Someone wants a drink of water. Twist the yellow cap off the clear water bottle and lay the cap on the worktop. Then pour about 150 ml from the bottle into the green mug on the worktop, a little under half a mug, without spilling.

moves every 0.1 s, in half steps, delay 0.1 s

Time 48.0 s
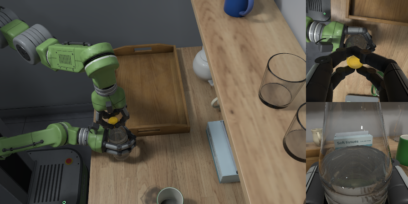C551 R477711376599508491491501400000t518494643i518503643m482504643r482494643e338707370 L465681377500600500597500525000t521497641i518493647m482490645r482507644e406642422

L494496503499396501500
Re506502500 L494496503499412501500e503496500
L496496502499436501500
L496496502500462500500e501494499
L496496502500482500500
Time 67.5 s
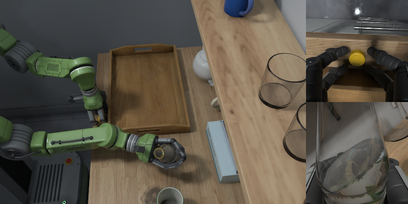C551 R520703354594500466472559424000t518493643i518503643m482504643r482495643e381704373 L442730416509599495493506600034t519526646i518476646m482475646r482524646e370685455

R553514478549508485500 L497458503
R539518484545506487500 L497434503500500497500e504466498
R525522490539502490500 L499414507495500493500
R514522497531502490500 L502406515492500488500
R504518501524500492500 L514410532488500478500
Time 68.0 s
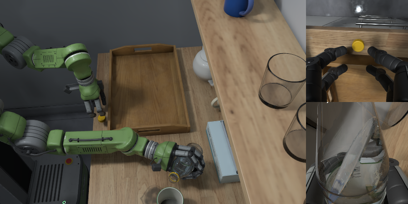C551 R532709349592503462479587455000t518493643i518503643m482504643r482495643e396697372 L443715417513599493494508599035t519525647i518475646m482475646r482525646e370679455

R500512503517500494500 L523426546485500472500
R497506503511500497500 L528446553485500472500
R497500503 L526462548488500475500
R499500501503500500500t500525484i500464471r500537472 L520476535491500483500
L511488521495500490500
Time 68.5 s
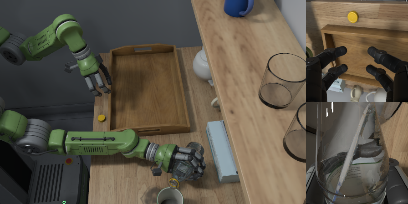C551 R532712349592503462483592465000t518493643i518503643m482504643r482495643e398696372 L450699428535592481497522598035t519525647i518475646m482475646r482525646e366680462

R499496499 L503496508
Ri500466473
hold
L496498502
hold
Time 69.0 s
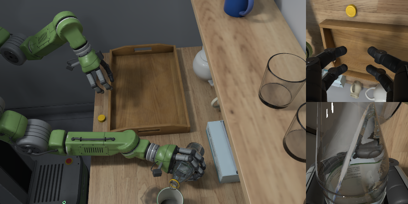C551 R532712349592503462483592465000t518492643i518501642m482504643r482495643e398696372 L451698429537591480498523597035t519525647i518475646m482475646r482525646e365681463

hold
hold
R497494500
hold
hold
